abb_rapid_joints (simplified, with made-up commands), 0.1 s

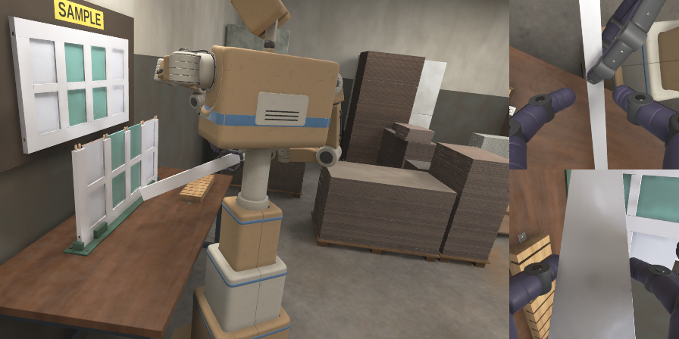R joints -6 17 -35 102 -17 -18 8, 360 -16 1004, 59 70 -40, 23 33 92, 47, tips 0 -32 146, 0 32 146. L joints 86 3 -102 65 -65 21 153, 381 16 1067, -23 -33 -92, -97 9 21, 30, tips 0 23 146, 0 -23 146. Torso joints 711. Base. Camera -992 567 1453, 83 -47 -30, -46 -88 11
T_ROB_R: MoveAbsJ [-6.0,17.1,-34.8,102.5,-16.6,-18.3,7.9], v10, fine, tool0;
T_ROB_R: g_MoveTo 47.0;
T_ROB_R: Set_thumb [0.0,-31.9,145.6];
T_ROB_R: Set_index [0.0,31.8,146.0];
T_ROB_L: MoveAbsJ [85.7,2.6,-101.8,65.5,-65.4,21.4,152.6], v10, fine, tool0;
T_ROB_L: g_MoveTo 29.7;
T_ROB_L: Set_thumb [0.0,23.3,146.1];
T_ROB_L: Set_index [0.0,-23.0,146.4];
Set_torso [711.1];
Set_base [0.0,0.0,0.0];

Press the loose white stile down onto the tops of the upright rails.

T_ROB_R: MoveAbsJ [-6.0,17.1,-34.7,102.7,-16.6,-18.4,8.0], v20, fine, tool0;
T_ROB_R: g_MoveTo 32.3;
T_ROB_R: Set_thumb [0.0,2.7,132.4];
T_ROB_R: Set_index [0.0,-17.6,120.2];
T_ROB_L: MoveAbsJ [84.1,1.6,-103.5,65.7,-62.7,19.7,154.7], v100, fine, tool0;
T_ROB_L: g_MoveTo 29.6;
T_ROB_L: Set_index [0.0,-22.9,146.4];
